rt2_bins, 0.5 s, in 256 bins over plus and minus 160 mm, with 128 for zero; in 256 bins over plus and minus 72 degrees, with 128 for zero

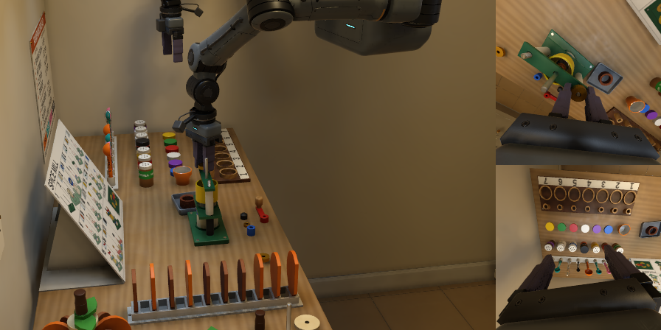R 361 -535 344, 0 0 -100, 0 100 0, 94. L 443 -50 168, 0 0 -100, 26 -97 0, 29. Base. Camera 1014 1463 868, -38 -83 -40, -91 41 1

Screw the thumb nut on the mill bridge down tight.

0 128 128 128 128 128 128 0 128 128 128 128 128 21 255 128 128 128
